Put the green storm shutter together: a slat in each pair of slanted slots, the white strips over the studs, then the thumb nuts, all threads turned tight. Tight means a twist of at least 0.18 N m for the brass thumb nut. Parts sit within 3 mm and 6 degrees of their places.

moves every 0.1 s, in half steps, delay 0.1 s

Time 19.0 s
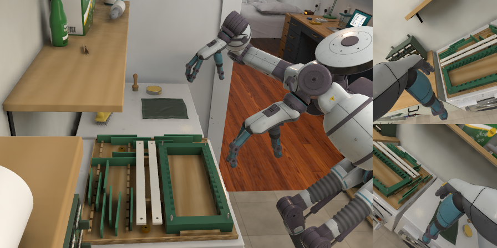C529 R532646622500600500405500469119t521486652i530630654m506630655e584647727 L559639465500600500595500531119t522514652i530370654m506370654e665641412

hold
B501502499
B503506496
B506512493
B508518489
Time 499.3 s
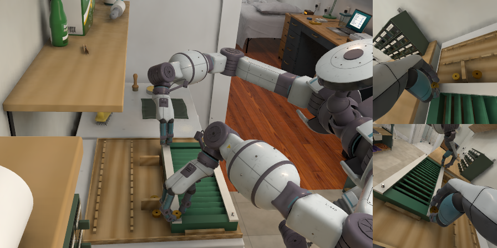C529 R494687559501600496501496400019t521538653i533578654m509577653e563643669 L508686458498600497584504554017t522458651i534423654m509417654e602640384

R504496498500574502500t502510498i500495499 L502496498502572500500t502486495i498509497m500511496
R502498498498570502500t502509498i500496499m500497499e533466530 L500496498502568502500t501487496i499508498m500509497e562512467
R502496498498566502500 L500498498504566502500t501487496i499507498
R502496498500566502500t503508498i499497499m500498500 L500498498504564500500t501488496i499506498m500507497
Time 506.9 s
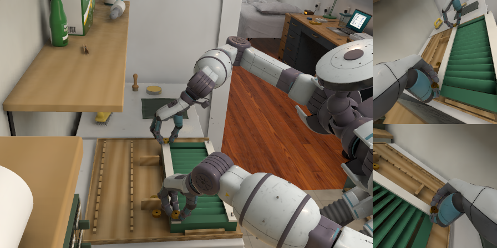C529 R495687559496600498401495489019t520538653i534579654m509577653e567630671 L508686457497600502567503426018t521459652i533422654m508420654e620648374

R501498494502580500500t505511497i499495498m500497499 L500500502500578498500
R499500494504568500500i499494499e449480425 L500502502500564496500e442508529
R498500496504550500500m500496498 L502502502500548496500
R500500498504528500500t503511497m500495498 L504500502498528498500
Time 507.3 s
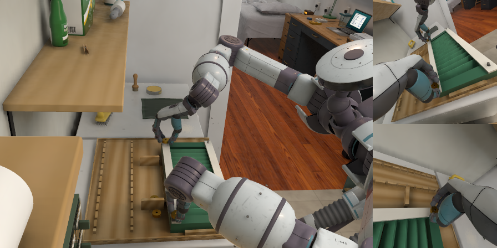C529 R495687558495600500410495543019t522539653i533578654m509578653e557625657 L508686456498600504520505402018t522460652i533423654m508421654e609651379

R500500498502510498500
hold
L503502504
Rt503509498i499496498
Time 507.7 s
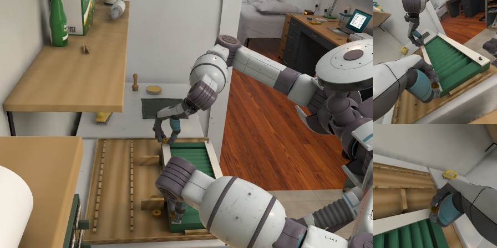C529 R495687558495600502416495554019t522539652i534578655m509578653e554625653 L508686456499600504508504400018t522460652i533423654m508421654e606651381

Rt502507499i499497499m500496499 Lt500490497i500502499m500503499
Rt501502500i500499500m500499500 Lt500497499i500501500m500501500
R500500500500496500500t500499500i500500501m500501500 L503502504500496498500t500501500i500499500m500499500
R500498500500484500500 L503500504500482498500
R500498500500466500500i500501500 L504498502498466498500i500498500m500498500
R502496502500444500500t500499500m500501500e538508555 L504498502498446500500t501499500i500498500e547486476
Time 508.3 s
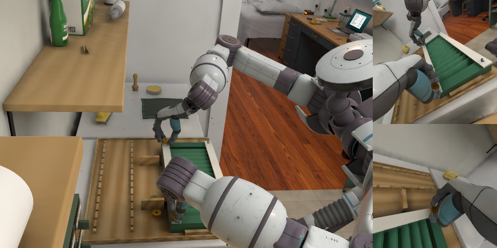C529 R494687558495600502413495550022t522537653i534579655m509579654e555625654 L508686456499600505513505401022t522463653i533422654m508420654e607651380

R502496504500426500500t500498500i500503500m500502500 L503498504498430500500t501500500i500498500
R502496504498420500500i500502500e556520573 L505498505500424500500
R498500504498422500500 L503500504500424500500t501499499
R496500503498426500500i500501500e550510556 L502500502500428502500t500499499
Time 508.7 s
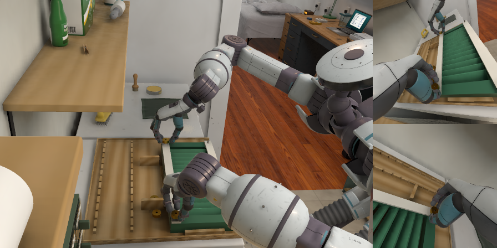C529 R495686558495600501400495502025t522535653i534581655m509581654e564628667 L508685457498600503557503418024t522464653i533420654m508419654e617648375

R496500502498428500500t500499500i500502500 L500502500500430502500
R496498502496428500500m500501500 L500502500500430502500
R498500502496430500500e523516525 L502502500498432500500t500501500
R498500502498434500500 L500502502498434500500t500502501i500499500
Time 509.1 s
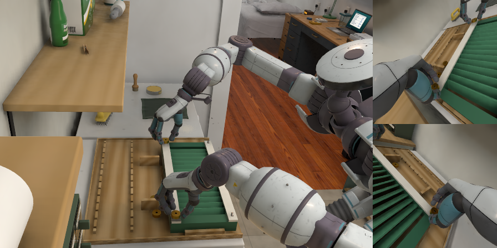C529 R494686558496600498414496449027t522534653i534583655m509582654e572631676 L508685457496600502591504458023t522463652i533420654m508418654e622646373

R498498500498434500500t499499500 L500500502498434502500
R498500500498434498500 L500502500498434502500
R498502502498432498500 L502502500498434500500e453486524
R498502502498430498500e469540476 L502502502498432500500m501500500
